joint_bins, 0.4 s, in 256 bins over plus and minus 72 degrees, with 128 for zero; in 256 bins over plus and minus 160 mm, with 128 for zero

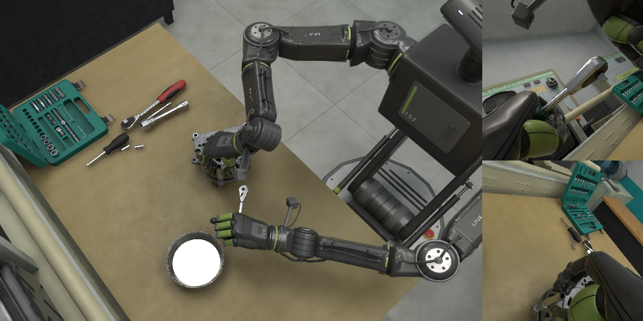R joints 92 44 -85 97 55 -108 106, 547 -284 900, 3 0 -100, 50 -86 1, 20, tips 15 29 125, 24 64 126, 6 65 126, -10 40 66, -21 39 60. L joints 71 6 -87 61 100 20 -29, 664 -165 904, 63 -63 -46, -30 35 -89, 0, tips 24 -67 106, 21 -45 62, 6 -40 64, -10 -39 62, -18 -34 50. Torso joints 297. Camera 855 181 1968, -30 -37 -88, -76 65 -1

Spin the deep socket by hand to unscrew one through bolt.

128 128 128 128 128 128 128 23 128 133 128 128 123 128 128 123 128 128 128 128 128 128 128 128 128 128 128 128 128 128 0 128 128 128 128 128 128 128 128 128 128 128 128 128 128 128 128
